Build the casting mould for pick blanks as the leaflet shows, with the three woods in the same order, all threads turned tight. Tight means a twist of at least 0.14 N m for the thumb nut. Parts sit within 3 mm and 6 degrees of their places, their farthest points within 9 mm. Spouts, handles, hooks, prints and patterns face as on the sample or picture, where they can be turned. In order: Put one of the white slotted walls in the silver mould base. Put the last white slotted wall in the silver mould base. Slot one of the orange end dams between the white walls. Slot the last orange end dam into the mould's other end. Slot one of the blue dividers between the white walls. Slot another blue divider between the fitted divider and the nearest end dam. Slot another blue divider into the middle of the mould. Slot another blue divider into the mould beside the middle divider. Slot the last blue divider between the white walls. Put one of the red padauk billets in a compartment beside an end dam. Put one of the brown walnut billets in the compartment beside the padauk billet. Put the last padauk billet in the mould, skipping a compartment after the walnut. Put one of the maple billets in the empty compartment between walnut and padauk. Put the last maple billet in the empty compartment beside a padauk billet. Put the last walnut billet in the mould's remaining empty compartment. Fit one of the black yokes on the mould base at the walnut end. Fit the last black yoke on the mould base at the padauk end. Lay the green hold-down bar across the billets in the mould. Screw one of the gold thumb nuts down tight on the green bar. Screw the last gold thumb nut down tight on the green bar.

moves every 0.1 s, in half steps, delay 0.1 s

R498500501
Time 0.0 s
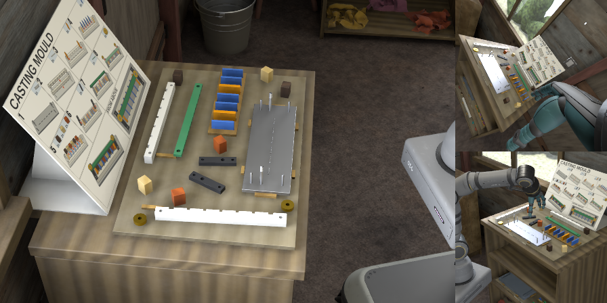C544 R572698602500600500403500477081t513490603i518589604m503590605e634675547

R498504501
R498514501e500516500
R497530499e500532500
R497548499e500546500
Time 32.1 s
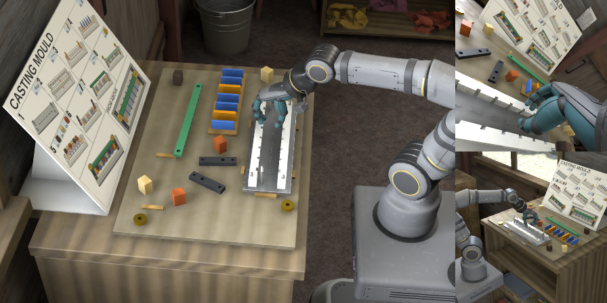C544 R519757548500600501414499551025t513520604i520558605m505558605e615708506

R467500526500544503500
R468500524501544502500e450494502
R468500524500546500500
R468500524500546500500
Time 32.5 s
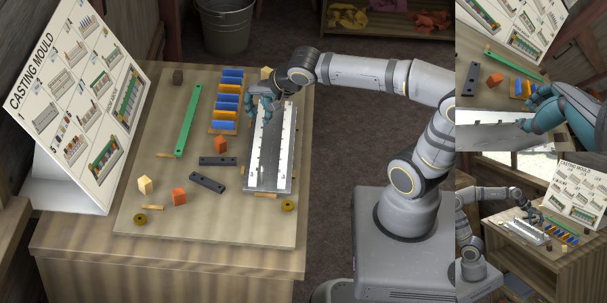C544 R513757553499600500431499572025t513520604i520558605m505558605e606706506

R467500526500544500500
R467500526500544500500
R466500525500544500500
R466500525498544501500
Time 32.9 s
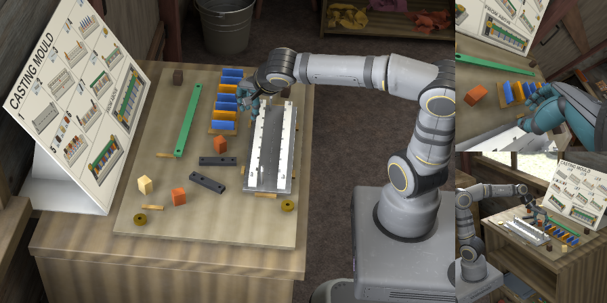C544 R508757557501600500453500588025t513520604i520558605m505558605e597705512

R468500524498544501500
R467500526500544503500
R466500525501544502500
R466502525501544502500
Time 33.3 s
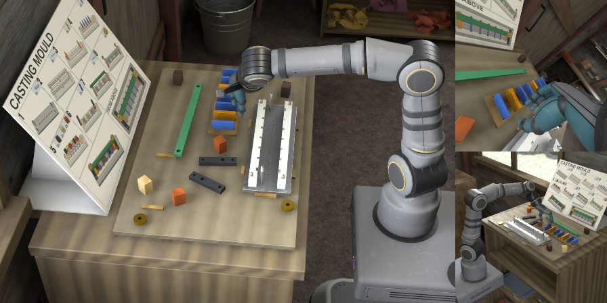C544 R502757561500600499479501598025t513520604i520558605m505558605e588705528

R468504524500542500500
R475514521502534499500e443532547
R482522513502524499500
R492520506500514500500
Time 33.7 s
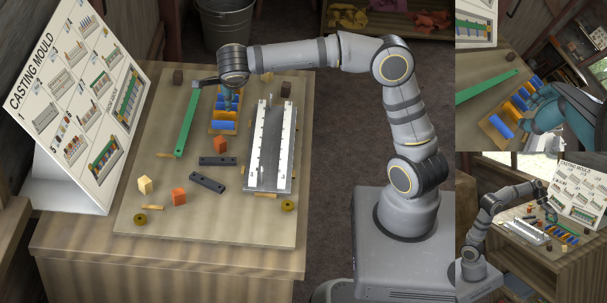C544 R496758565500600500505500600025t513520604i520558605m505558605e577711540

R497510502500506500500
hold
hold
hold
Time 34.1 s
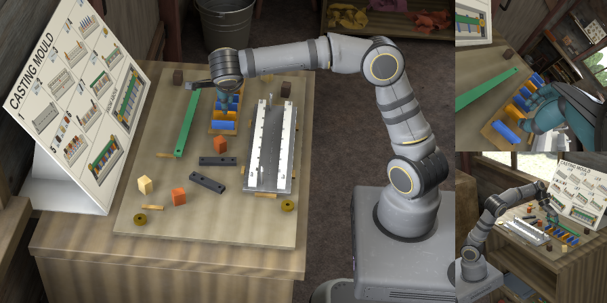C544 R495760566500600500511500599025t513520604i520558605m505558605e574712543

hold
hold
R502498499
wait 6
R498502501t500504500i500497500m500496500
R498506501
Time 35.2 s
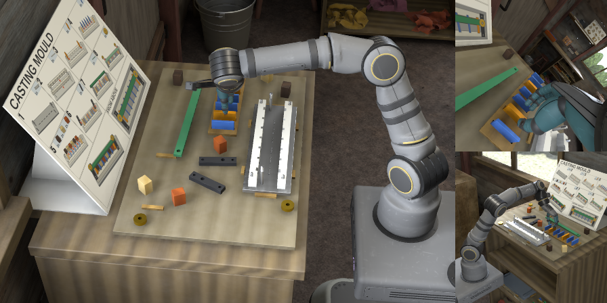C544 R496760566500600500511500599025t513520604i520558605m505558605e574712542

R498514501t500501500i500499500m500499499
R501520502t500509498i500497499m500495498
R501526502t499501500i500499500m500499500
R500526503t500507498i500498499m500497499
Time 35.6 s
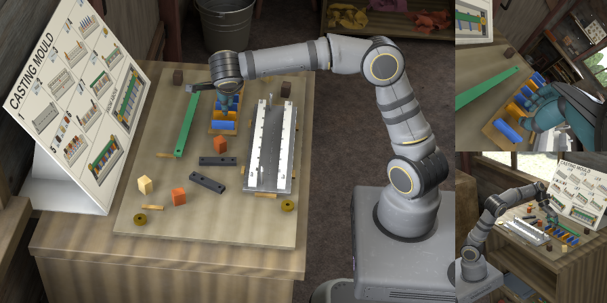C544 R496762566500600500511500599018t513525604i520555605m505555605e574712543

R498520501t502515494i499492498m500493497
Rt500499500i500501500m500500501
Rt500504499i500499500m500498500
Rt499491503i501503502m500504502
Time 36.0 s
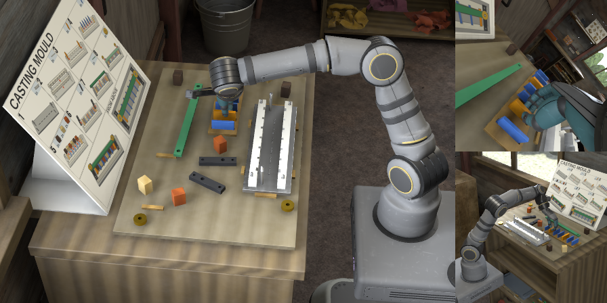C544 R496766566500600500511500599006t513532602i519552604m505551604e574713543

Rm500503501
Ri500501501m500501501
R500500500t500498501i500494500
R500502500m500499500
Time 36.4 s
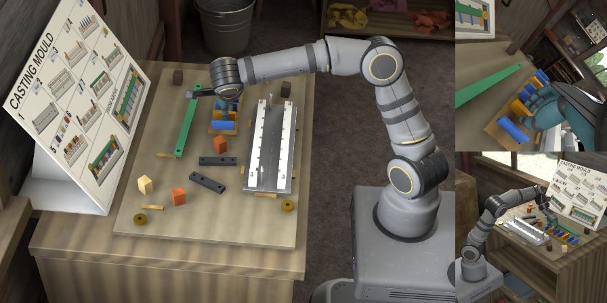C544 R495766566500600500511500599017t512525605i520554606m505554605e573713543

Rt500501500i500494500
Ri500494500
Ri500494500
Rt500504499i500497499m500498499
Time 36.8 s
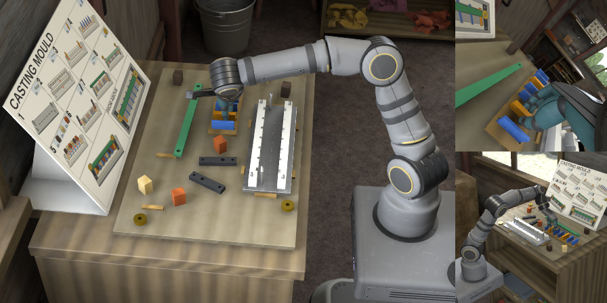C544 R496766566500600500511500599013t512525605i520547606m505553606e573713543

Rt501511497i499496498m500495498
Rt502517495i498494497m500493497
Rt502517494i498492496m499493497
Rt501514495i497489495
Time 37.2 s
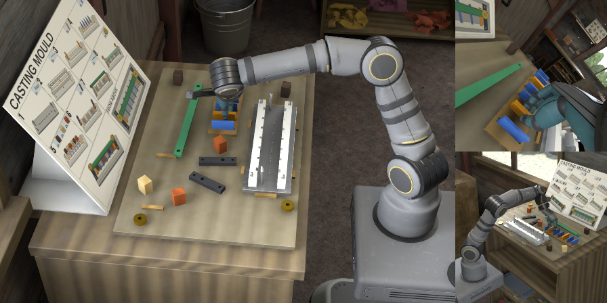C544 R496766566500600500511500599006t513529604i521547606m505549604e573713543

Rt501512496i497488495m500495498
hold
hold
hold
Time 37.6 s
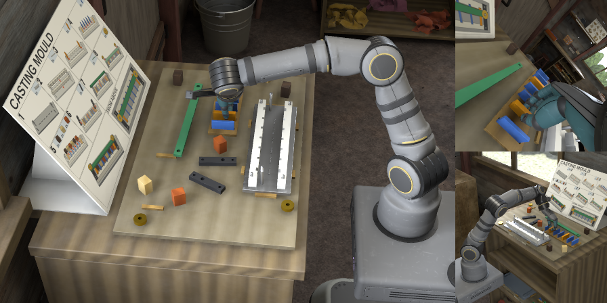C544 R496766566500600500511500599005t513530604i520547606m505548603e573713543

hold
hold
R500496500
R500490500
R500474500
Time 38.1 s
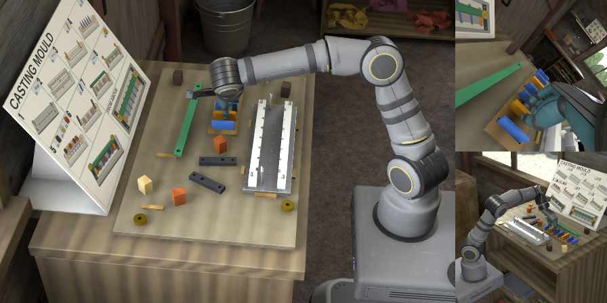C544 R496766566500600500511500599005t513530604i520547606m506547603e573713543

R502454496
R511436475499500498500
R523430451499500496500
R537446421499500491500
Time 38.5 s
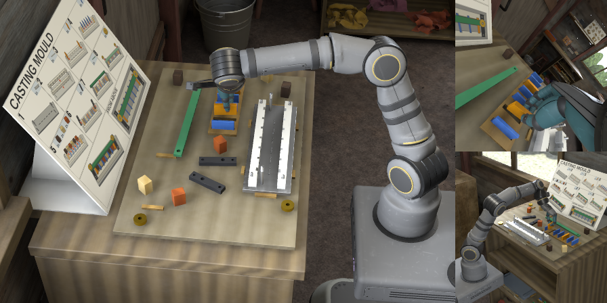C544 R497758563500600500511500599004t512530604i520546605m506548604e574712541

R545472403500500490500e524482465
R550490392499500488500
R551498391499500488500
R553500389497500490500
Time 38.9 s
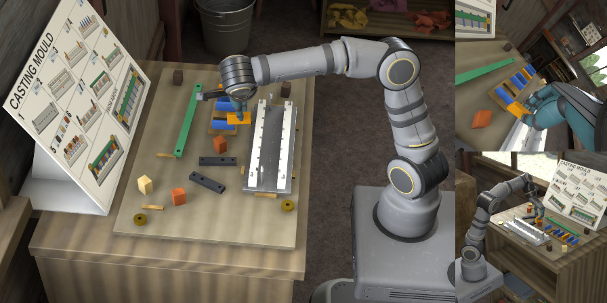C544 R505752546506600500511500599004t512530604i520546605m506548604e579708535

R553500389497500490500
R551500391497500490500
R549502397497500490500
R537512421499500491500t503513495i498490496
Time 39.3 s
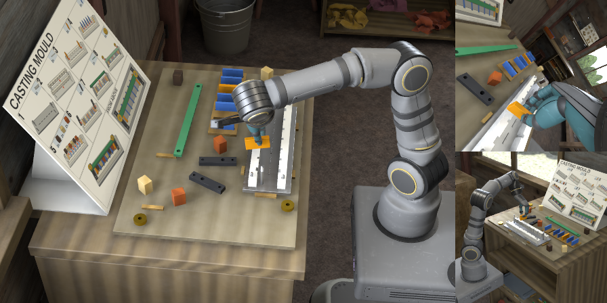C544 R515753526512599499510500599004t512530604i520546605m506548604e582706528

R525520450
R511518477
R504510492
R499502498499500498500
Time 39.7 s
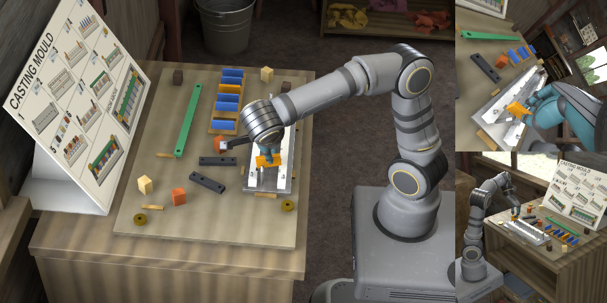C544 R519755517515599499510500599004t512529604i521545605m506548604e582706526

R498500501
Rt504513495i497491496m499494497
hold
hold
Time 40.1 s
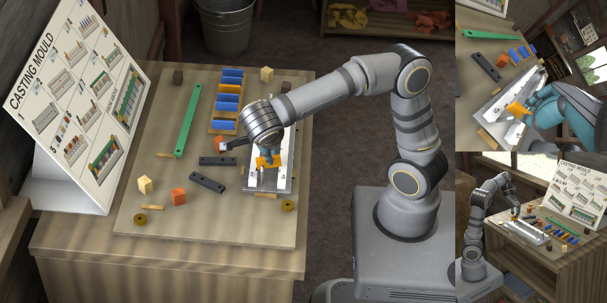C544 R519755517516599498510500599004t512529604i521545605m506548604e582706526

hold
hold
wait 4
R498502504497508500500
R498502504496514501500
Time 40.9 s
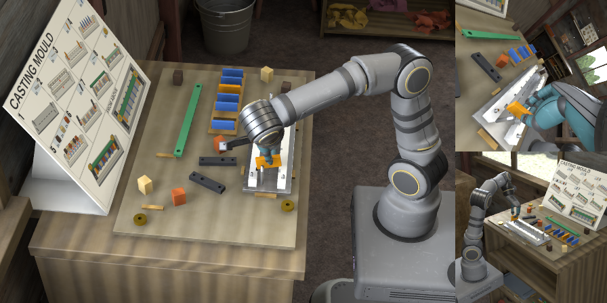C544 R519755517516599498510500599004t512529603i521545605m505547603e582706526

R499504506493520500500e486506515
R501502504493518500500
R501504504496514501500
R498504501
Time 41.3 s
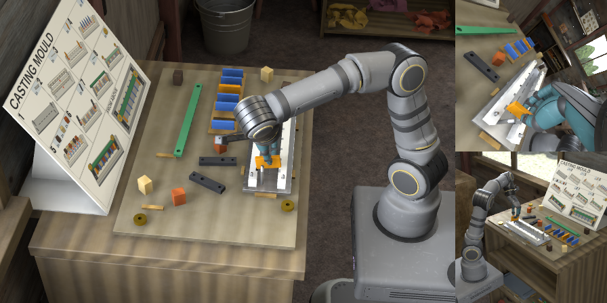C544 R519756518515599493521504598004t512529603i521545605m505547603e580707528

R498506501498502501500
R498508501
R500508503
R498508501
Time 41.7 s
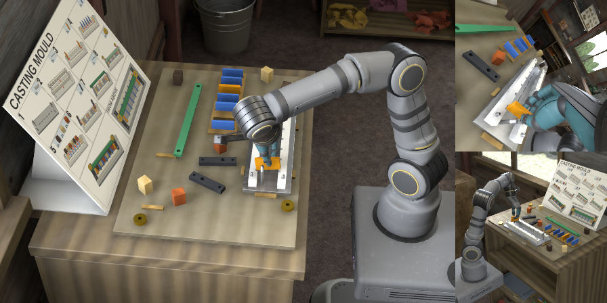C544 R519757518514599492523505597004t512529603i521545605m505547603e580707528

R497506502
R496504501501500502500
R498504501501500509500
R503504500502500516500t505513496
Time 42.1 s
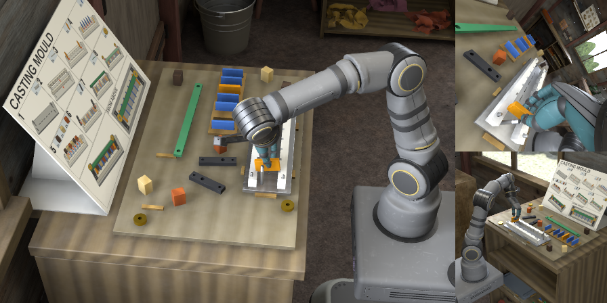C544 R518758518513599492523505597004t512529603i521545605m505547603e579707528

R506506501501500519500
R506506501502500516500
hold
hold
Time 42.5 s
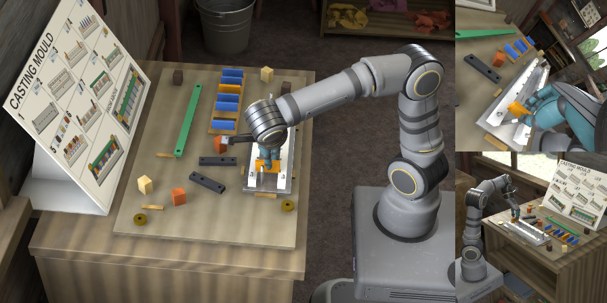C544 R519759518503600493522506597005t513529604i521545605m505547603e586705523

hold
R501512502500502503500t504518493i496489495m499493496
R501522502t506529486i495483492m499488493
R501528502500502503500t507535480i495480489m499485490
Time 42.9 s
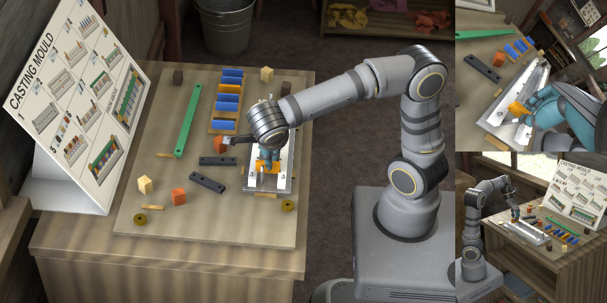C544 R519760517502600493523506597004t512529604i519545605m505547603e588705522

R498526501500502503500m499485491
R498524501t508535480i495480489m498484491
R500520500
R498516501
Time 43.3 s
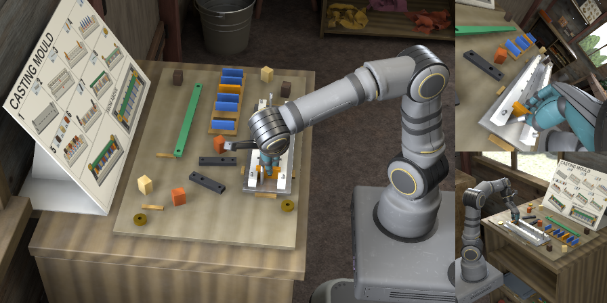C544 R519764517500600493524507597003t512530604i520544605m505546603e588705522

R498516501
Rt506536478i495482490m498487493
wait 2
R497508500t503520492i498490496m498493497
R497500500t501500500i501500500m499500500
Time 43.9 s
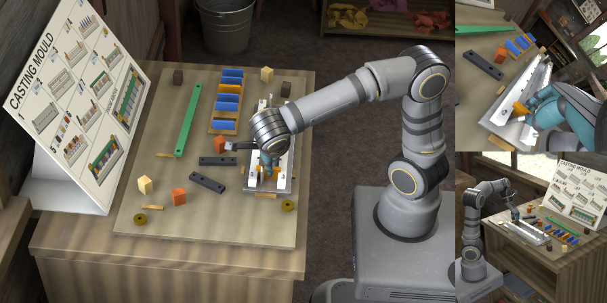C544 R520764518499600493524507597003t512530604i519544605m507546602e589705522

Rt500499500i500501500m500501500
Rt501499500i500501500m501501500
Rt501499500i500502500m501502500
R500496500t501498500i500502500m500502500
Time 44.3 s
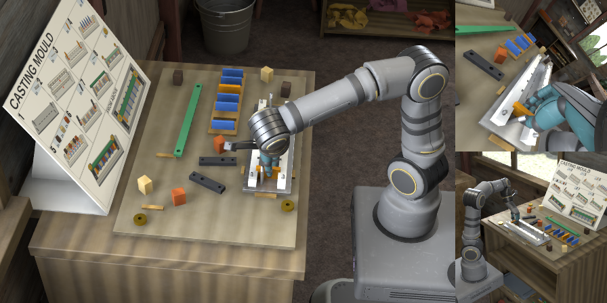C544 R519764517500600493524507597007t512527604i520546605m506548603e588705522

R500476500t501496500i500508500m500506501
R499456506t500498501m499506502
R492446530500498500500m499504502
R484452559502496499500m499501501
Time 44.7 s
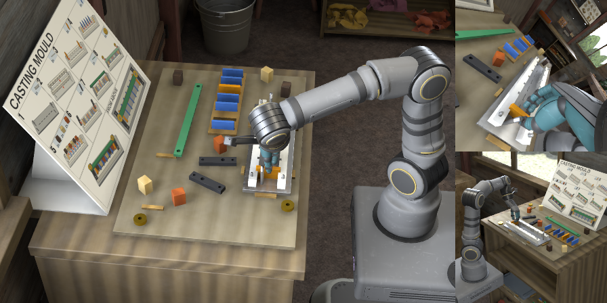C544 R519760518500600493523507597017t512524604i520553605m506554604e589705521

R476468592
R470486611503494500500
R468496622503494500500
R468498625506492501500
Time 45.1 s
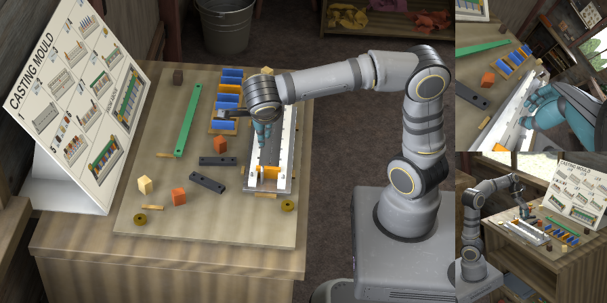C544 R515755534500600494521506598017t512524605i520554605m505554605e590705522

R468500625506494501500
R468502625506494501500e476508552
R466502624504494502500
R465500625504492502500
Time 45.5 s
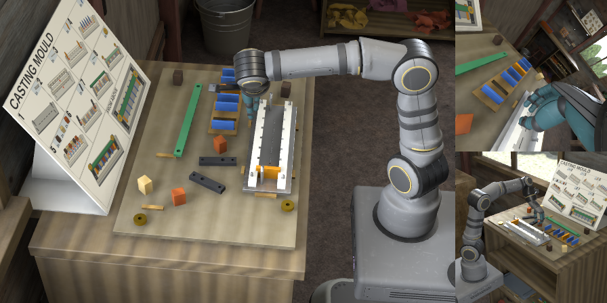C544 R509754556501600496517503599017t512524605i520554605m505554605e586705528

R466500624504492502500
R466500624506492501500
R469504620
R471510610504494499500
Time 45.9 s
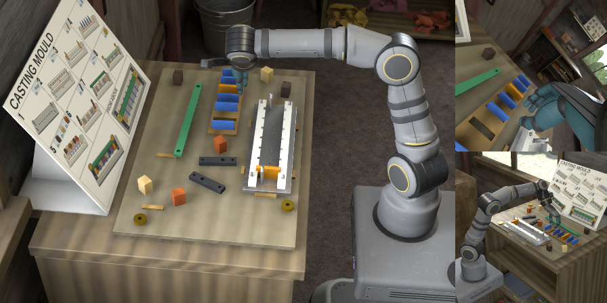C544 R503754578500600498512502599017t512524605i520554605m505554605e581709539

R480526574503496500500
R490538537
R496532508
hold
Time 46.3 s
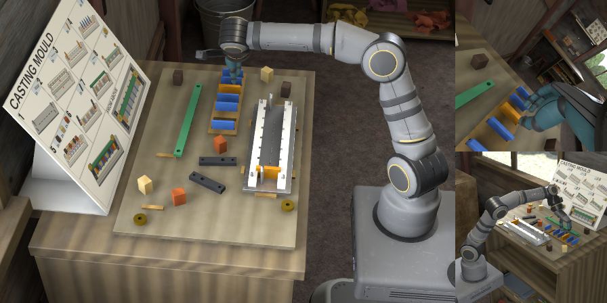C544 R500759591500600500510500599017t512524605i520554605m505554605e576713546

hold
hold
hold
R500500500
hold
hold
R500500500
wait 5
R499512498
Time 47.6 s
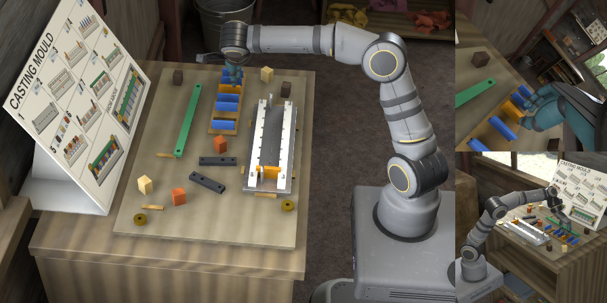C544 R500760590500600500510500599017t512524605i520554605m505554605e577713546

R499524498
R500532500500502500500e500506510
R500530500
R498520501
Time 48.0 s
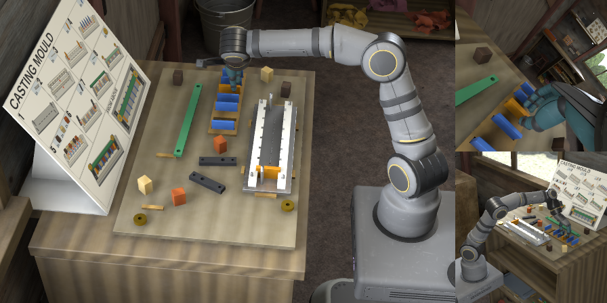C544 R500764590500600500511500599017t512524605i520554605m505554605e577713547

hold
hold
hold
R500500500t501505499i500497500m500498500
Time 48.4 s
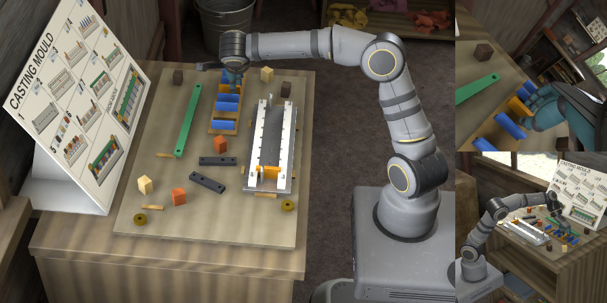C544 R500766590500600500511500599017t512524605i520554605m505554605e576714548

Rt501507499i500495500m500496500
Ri499495500m500496500
Rt500504500i499494500m500496500
Rt500501500i500494500m500495500
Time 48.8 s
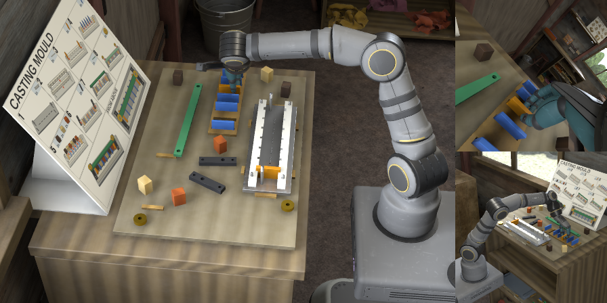C544 R500766590500600500511500599008t513530604i520550606m505551605e576714548

Rt500499500i500498499m499500500
R500498500t501506498i499497498m500499499
R500494500t501514495i498495497m500497497
R500476500t502517494i498493498m500494497
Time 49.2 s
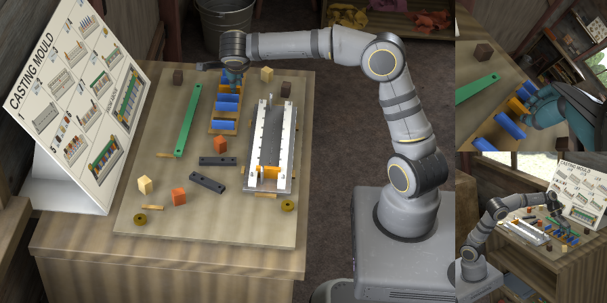C544 R500766590500600500511500599006t513530604i520548605m505549605e576714548

R500456500i499493497
R502428499t501514495i499492497m499493497
R509408491500500497500
R527408476499500496500
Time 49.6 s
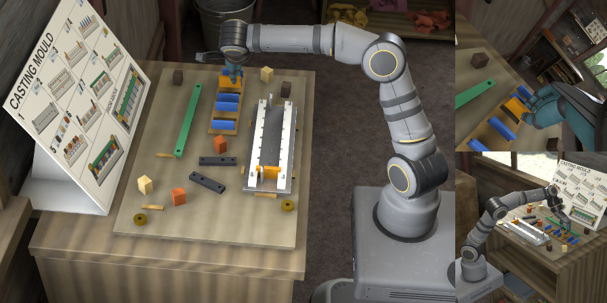C544 R500757590500600500511500599004t513532604i520549605m505549604e577713547

R547422456499500491500
R567450439499500488500
R578476428499500486500
R585494426498500484500
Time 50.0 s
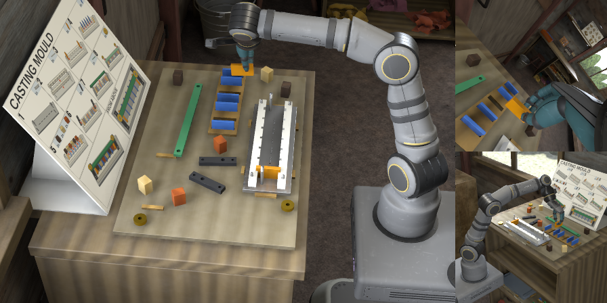C544 R509745582505600500511500599004t513532604i520548605m505549604e581709540

R583504427498500484500
R570526436498500487500
R553550451497500490500
R530560473
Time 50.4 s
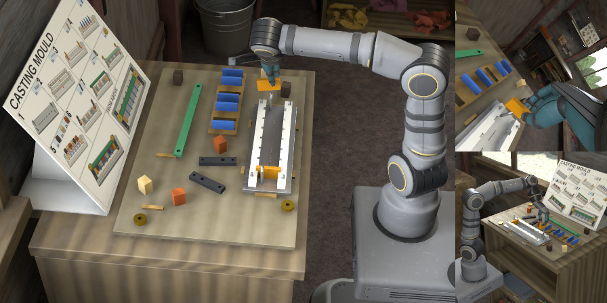C544 R523747569513599499510499599004t513532604i520548605m505549604e591704523

R513552491
R502532499
hold
hold
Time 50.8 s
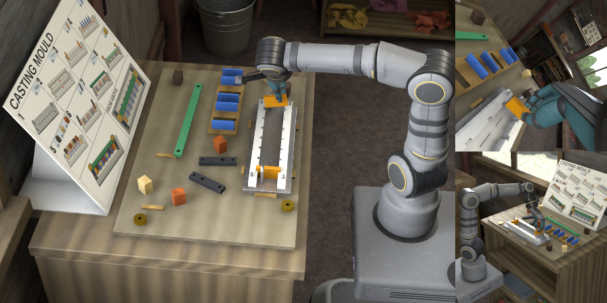C544 R526755567515599498511500599004t513532604i520548605m505549604e594704518

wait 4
R498502501501502502500
R498502501501504502500
R498504501501504502500
R498504501
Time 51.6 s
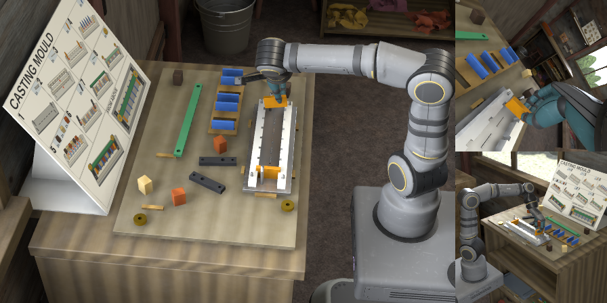C544 R526756567515599499512500599004t513532604i520548605m505549604e594704518

R498506501
R498508501
R498510501
R498508501
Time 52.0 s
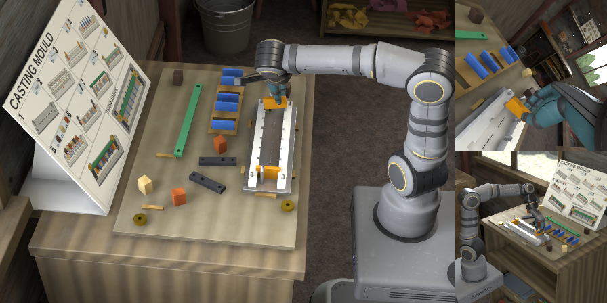C544 R526757567514599499513499599004t513532604i520548605m505549604e593704519

R496506501
R496504501500500503500
R497506500501500509500
R503506500502500516500e514502458
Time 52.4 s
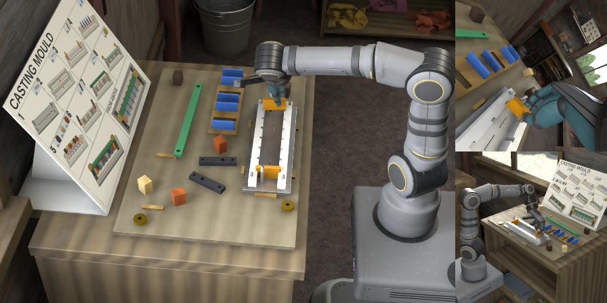C544 R526758567514599499513500599004t512532604i520548605m505549605e593704519

R506508501503500518500
R506508501502500516500
hold
hold
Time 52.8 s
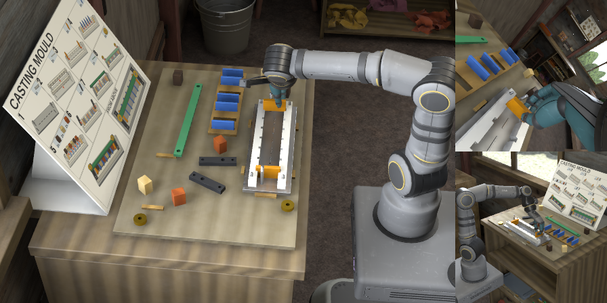C544 R526759567504600500513499599004t512532604i520548605m505549605e596705512

Rt503514494i498492497m500494497
hold
hold
R500512500t504523489i498487495m500489495
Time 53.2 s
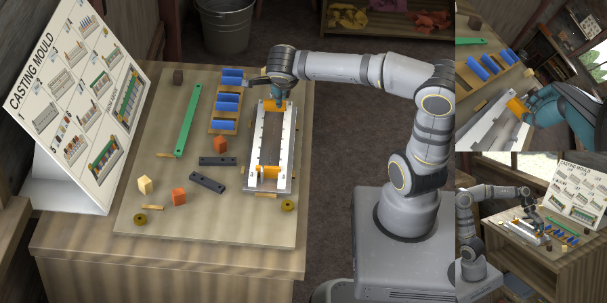C544 R526759567502600500513500599004t513532604i520548605m505549605e597705511

R500522500t506534480i497481491m499483491
R500528500t506534479i496480490m499483490
R500528500m498483490
R500526500
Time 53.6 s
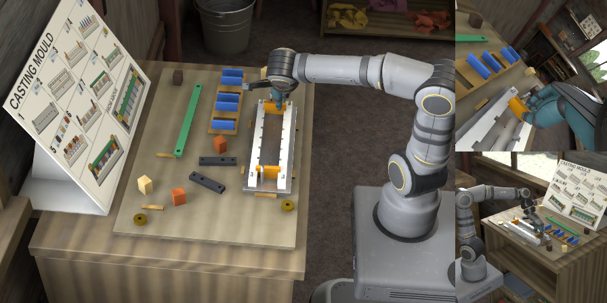C544 R526762567502600500513499599003t513533603i519548605m505549604e596705511

R500524500
R499526498497500500500
hold
hold
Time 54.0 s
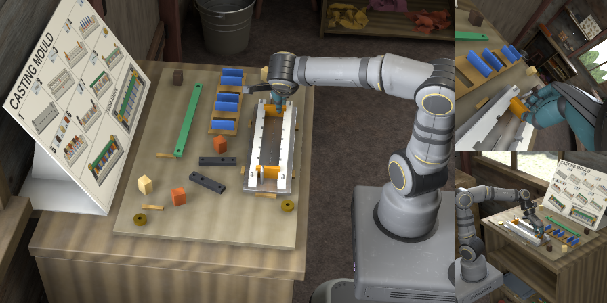C544 R527763567502600501512499599003t513532604i520547605m505548602e596705511

hold
hold
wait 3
R498508501t502519491i498490496m499492496
R498502501t500499500i500499500m500499500
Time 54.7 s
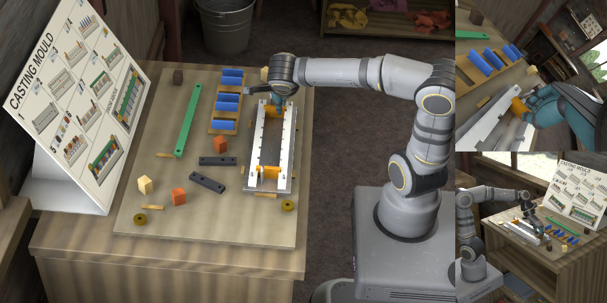C544 R527764567502600500513499599003t513532603i520547605m505548603e596705511

Ri500501500m500501500
R499502498t500499500i500502500m500502500
Rt500499500i500502500m500502500
R500498500t500498500i500502500m500503501
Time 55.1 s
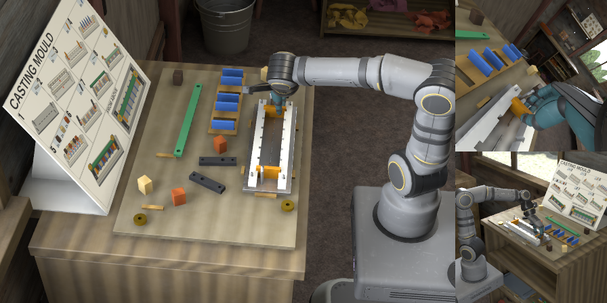C544 R526764567502600500513500599007t513530604i521549605m505549603e596705511

R498476501i500503500m500503501
R497450502m500503500
R488416504t500497500m500502500
R473398507500498500500m500501501
